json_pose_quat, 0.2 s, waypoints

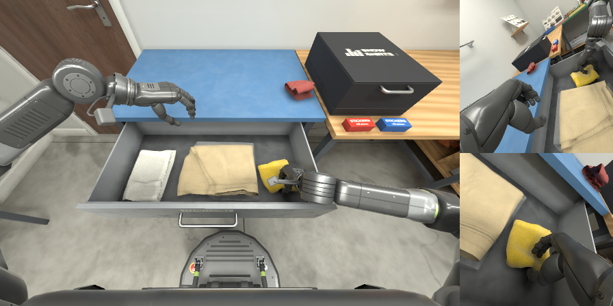R 365 -207 37, -9 2 -100, 99 -12 -10, 33, tips 15 23 124, 24 72 125, 6 70 125, -10 41 64, -22 40 59. L 480 135 274, 13 -28 -95, -42 85 -31, 31, tips 15 -24 124, 21 -69 125, 4 -70 125, -12 -71 121, -28 -72 109. Base. Head 0 48. Camera 147 0 598, 54 0 -84, 0 -100 0
{"right": {"position": [0.365, -0.207, 0.037], "rotation": [0.037, -0.748, -0.662, 0.030], "gripper": 0.033, "thumb": [0.015, 0.023, 0.124], "index": [0.024, 0.072, 0.125], "middle": [0.006, 0.070, 0.125], "ring": [-0.010, 0.041, 0.064], "little": [-0.022, 0.040, 0.059]}, "left": {"position": [0.480, 0.135, 0.274], "rotation": [0.033, -0.224, 0.962, -0.152], "gripper": 0.031, "thumb": [0.015, -0.024, 0.124], "index": [0.021, -0.069, 0.125], "middle": [0.004, -0.070, 0.125], "ring": [-0.012, -0.071, 0.121], "little": [-0.028, -0.072, 0.109]}, "base": [0.000, 0.000, 0.000], "head": [-0.002, 0.838]}

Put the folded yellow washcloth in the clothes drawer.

{"right": {"position": [0.361, -0.207, 0.038], "rotation": [0.049, -0.747, -0.662, 0.044], "gripper": 0.032, "index": [0.024, 0.070, 0.125], "ring": [-0.010, 0.041, 0.065], "little": [-0.022, 0.039, 0.059]}, "left": {"thumb": [0.015, -0.023, 0.124], "little": [-0.028, -0.073, 0.109]}}
